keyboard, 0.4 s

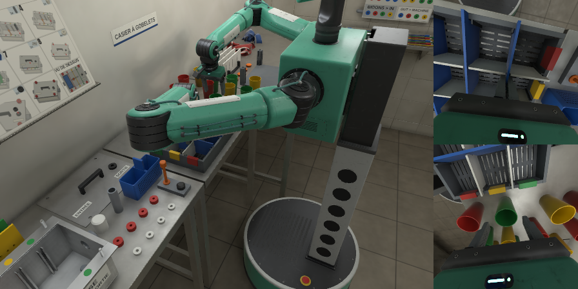R -33 632 1208, 10 98 18, -90 1 43, 74. L -132 705 936, 0 100 0, -44 0 -90, 3. Base. Camera 1618, -2 61 79, 100 4 0

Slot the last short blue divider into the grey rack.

L> f7 x3
